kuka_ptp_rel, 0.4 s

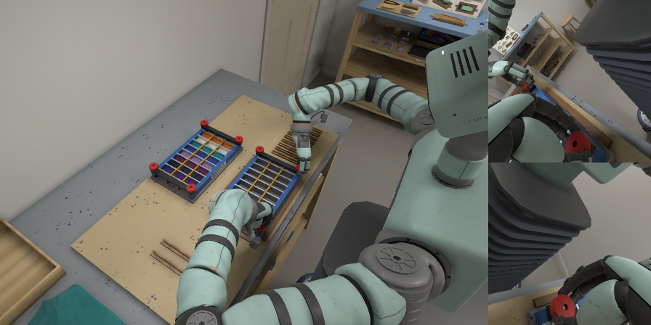R joints 60 60 -51 117 136 -91 -34, 363 -129 74, 0 0 -100, -55 84 0, 19, tips 10 25 104, 20 56 105, 5 57 105. L joints 84 75 -85 126 127 -51 -35, 361 130 73, 0 -1 -100, 21 98 -1, 19, tips 16 -23 104, 20 -56 105, 4 -54 105. Torso joints 224. Base. Camera 195 530 784, 34 -59 -73, -84 -54 5

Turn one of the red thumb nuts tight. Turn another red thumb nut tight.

R: PTP_REL {A1 -1.91, A2 2.06, A3 1.14, A4 2.65, A5 -5.03, A6 5.97, A7 5.89}
R: GRIP(4.1)
R: SET_thumb({thumb_x 1.1, thumb_y 0.5, thumb_z -0.2})
L: PTP_REL {A1 -0.65, A2 -2.47, A3 1.83, A4 -3.55, A5 7.19, A6 -7.41, A7 -8.59}
L: GRIP(4.0)
L: SET_thumb({thumb_x 0.4, thumb_y -2.2, thumb_z -2.0})
L: SET_index({index_x -0.2, index_y 0.9, index_z -1.0})
L: SET_middle({middle_x -0.1, middle_y 1.1, middle_z -1.0})
